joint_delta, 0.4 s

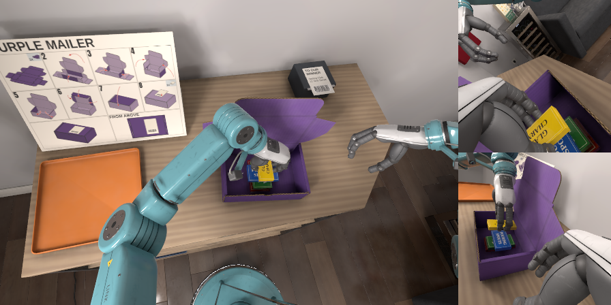R joints 41 41 -7 98 85 -98 -7, 461 -261 162, -29 31 -91, 72 69 0, 42, tips 16 18 124, 21 75 125, 4 75 125. L joints 62 10 -50 85 71 -83 -35, 477 -29 100, 0 0 -100, 2 100 0, 35, tips 15 -20 124, 22 -69 125, 4 -70 126. Torso joints 320. Base. Camera 261 140 694, 40 -11 -91, -8 -99 8

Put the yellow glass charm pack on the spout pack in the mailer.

R499500501500500500500499t500500500i500500500m500500500 L499497498496499503495485t501489498i500507498m500504499 B500500500
